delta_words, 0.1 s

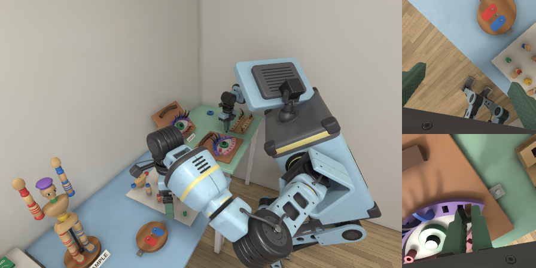R 162 670 1150, 1 100 1, 77 -1 64, 8. L -94 495 429, -1 100 0, -9 0 100, 110. Base. Camera 1492, 0 53 85, 100 1 0

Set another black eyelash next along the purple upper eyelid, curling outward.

R left 23 down 11 near 25 cw 3 close 8 L right 0 B500500500
